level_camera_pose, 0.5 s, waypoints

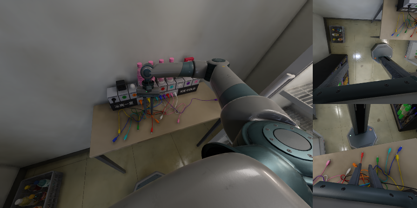R -48 550 399, -1 95 -32, -100 0 3, 27. L -583 179 23, 8 99 -9, 88 -3 47, 128. Base. Head -27 50. Camera 684, 0 76 64, 100 0 0
R488638350499595468400500503027 L354545256508599491588497547128 B500500500 E500500

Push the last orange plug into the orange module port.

R500653351521594474421500438027
